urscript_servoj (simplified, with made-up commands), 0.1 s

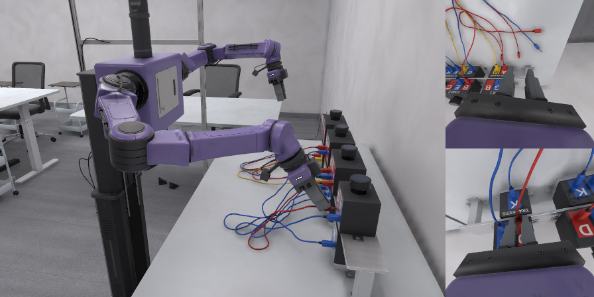R joints 71 60 104 95 -103 -70 60, 645 -320 1007, 58 0 -82, 0 100 0, 13. L joints 129 79 59 109 -57 -94 42, 506 379 1113, 28 -7 -96, 25 97 0, 26. Torso joints 828. Base. Camera 559 -1087 1446, -20 91 -37, 98 21 -1
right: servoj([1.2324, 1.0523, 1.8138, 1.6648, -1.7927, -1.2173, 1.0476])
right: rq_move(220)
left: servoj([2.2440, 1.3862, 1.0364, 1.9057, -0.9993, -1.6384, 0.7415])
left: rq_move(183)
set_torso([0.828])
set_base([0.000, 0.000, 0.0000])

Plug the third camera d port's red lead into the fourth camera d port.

right: servoj([1.2385, 1.0284, 1.8115, 1.6275, -1.7894, -1.2122, 1.0301])
right: rq_move(255)
left: servoj([2.2425, 1.3831, 1.0359, 1.9024, -0.9989, -1.6363, 0.7399])
set_base([0.000, 0.000, 0.0003])
